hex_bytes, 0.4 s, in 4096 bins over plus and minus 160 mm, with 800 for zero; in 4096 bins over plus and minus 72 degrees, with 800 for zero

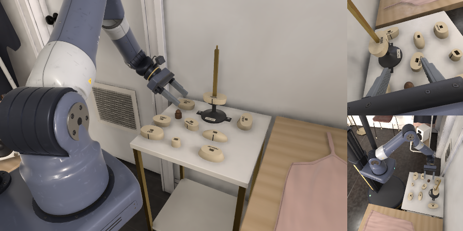R 5 408 764, 72 61 -33, -41 -1 -91, 69. Base. Camera 507, -3 54 84, 100 5 0

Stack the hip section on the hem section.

5AEB946AE8657F37B0609800800800
